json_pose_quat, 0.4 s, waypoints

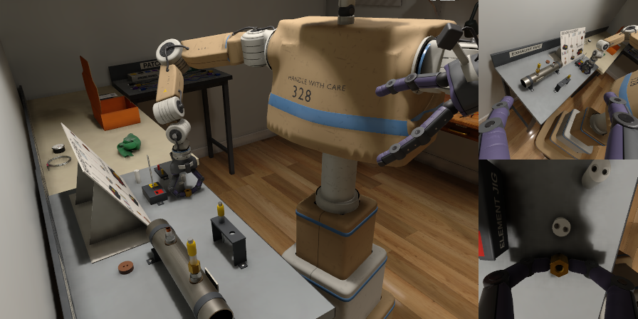R 242 -428 1, 0 0 -100, -97 22 0, 19, tips 0 -17 131, 0 19 131. L 348 271 455, 21 -80 -56, -81 -46 36, 126, tips 0 75 146, 0 -74 147. Base. Camera 858 495 660, -61 -65 -44, -71 70 -6
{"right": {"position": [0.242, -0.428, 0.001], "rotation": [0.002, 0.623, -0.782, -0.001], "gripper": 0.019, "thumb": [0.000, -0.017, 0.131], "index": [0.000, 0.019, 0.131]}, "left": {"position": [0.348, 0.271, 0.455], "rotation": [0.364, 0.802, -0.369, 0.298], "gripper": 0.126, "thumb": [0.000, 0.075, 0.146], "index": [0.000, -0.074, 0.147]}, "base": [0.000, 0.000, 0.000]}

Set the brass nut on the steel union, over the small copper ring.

{"right": {"position": [0.243, -0.427, 0.019], "rotation": [0.003, 0.628, -0.778, -0.002], "gripper": 0.002, "thumb": [0.000, -0.003, 0.121], "index": [0.000, -0.007, 0.114]}, "left": {"rotation": [0.364, 0.802, -0.369, 0.299]}}
